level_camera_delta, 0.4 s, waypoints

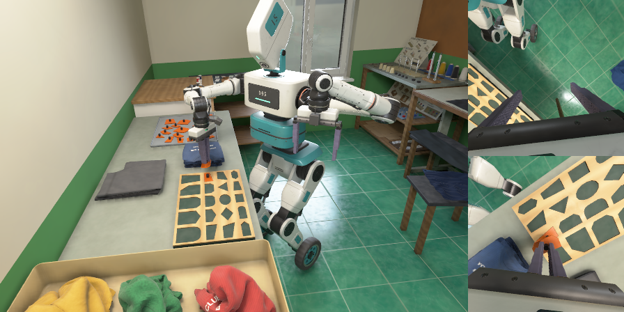R -155 645 1220, 1 100 2, -56 2 -83, 13. L 268 515 993, 0 100 0, 88 0 -48, 128. Base. Camera 1529, -2 46 89, 100 4 0

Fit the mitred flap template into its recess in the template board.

R512538415498486501494 L500500500500500500500 B500500500
